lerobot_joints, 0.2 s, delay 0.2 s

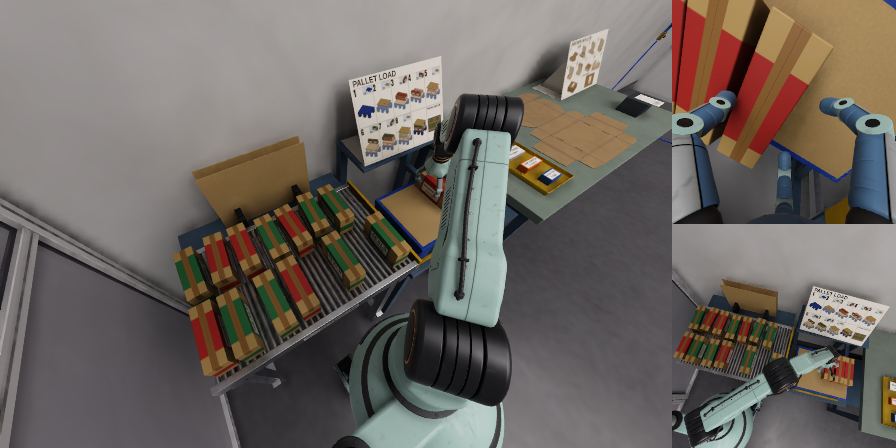R joints 48 57 70 -6 40 -133, 408 -521 62, 0 -21 -98, 1 98 -21, 99, tips 0 -67 147, 45 27 147, -46 27 146. Torso joints 306. Base. Head -31 55. Camera 32 173 748, 49 -30 -82, -52 -85 0
{"j1.pos": 47.8, "j2.pos": 56.8, "j3.pos": 70.4, "j4.pos": -5.9, "j5.pos": 40.4, "j6.pos": -132.7, "grip.pos": 70, "thumb_x.pos": 0.0, "thumb_y.pos": -66.6, "thumb_z.pos": 146.7, "index_x.pos": 45.2, "index_y.pos": 27.1, "index_z.pos": 146.7, "middle_x.pos": -45.6, "middle_y.pos": 27.3, "middle_z.pos": 146.4, "t1.pos": 305.9, "forward.pos": 0.0, "left.pos": 0.0, "turn_left.pos": 0.0, "pan.pos": -31.3, "tilt.pos": 54.9}

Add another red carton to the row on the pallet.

{"j1.pos": 48.4, "j2.pos": 55.7, "j3.pos": 67.3, "j4.pos": -0.2, "j5.pos": 48.7, "j6.pos": -137.5, "grip.pos": 53, "thumb_x.pos": 0.0, "thumb_y.pos": -50.9, "thumb_z.pos": 146.3, "index_x.pos": 35.7, "index_y.pos": 20.7, "index_z.pos": 145.7, "middle_x.pos": -35.8, "middle_y.pos": 21.0, "middle_z.pos": 145.5, "t1.pos": 305.9, "forward.pos": -0.1, "left.pos": -0.1, "turn_left.pos": 0.0, "pan.pos": -31.3, "tilt.pos": 54.9}
